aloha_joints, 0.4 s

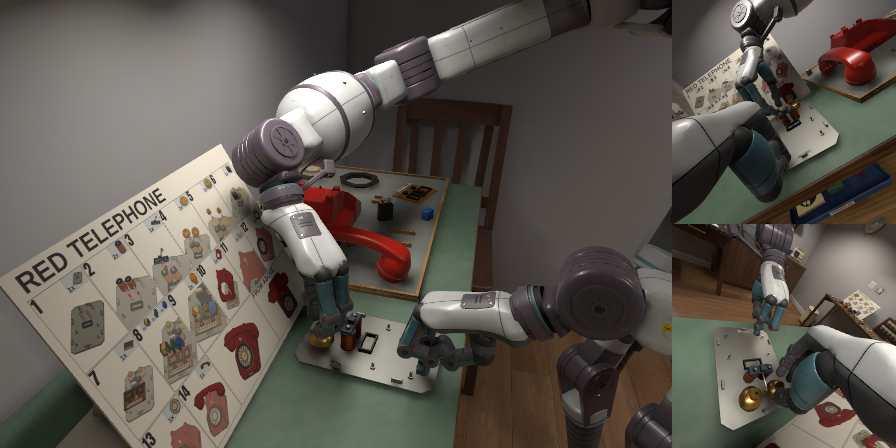R joints 78 29 -74 71 103 -65 -69, 743 -33 60, -1 6 -100, -14 99 6, 19, tips 21 38 153, 33 78 154, 9 78 154. L joints 34 40 -41 113 35 -45 10, 624 79 24, 20 -18 -96, -75 60 -27, 0, tips 30 -54 100, 25 -62 154, 8 -54 93. Torso joints 523. Base. Camera 924 523 503, -31 -84 -44, -94 34 1
[0.601, 0.705, -0.718, 1.966, 0.607, -0.779, 0.173, 0.00, 0.030, -0.054, 0.100, 0.025, -0.062, 0.154, 0.008, -0.054, 0.093, 1.367, 0.505, -1.285, 1.244, 1.806, -1.141, -1.197, 0.16, 0.021, 0.038, 0.153, 0.033, 0.078, 0.154, 0.009, 0.078, 0.154, 0.523, 0.000, 0.000, 0.000]

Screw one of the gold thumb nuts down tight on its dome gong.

[0.602, 0.701, -0.722, 1.955, 0.604, -0.780, 0.169, 0.00, 0.030, -0.055, 0.100, 0.024, -0.068, 0.155, 0.008, -0.054, 0.093, 1.371, 0.495, -1.287, 1.228, 1.804, -1.156, -1.204, 0.16, 0.021, 0.038, 0.153, 0.033, 0.077, 0.154, 0.009, 0.078, 0.154, 0.522, 0.000, 0.000, 0.000]
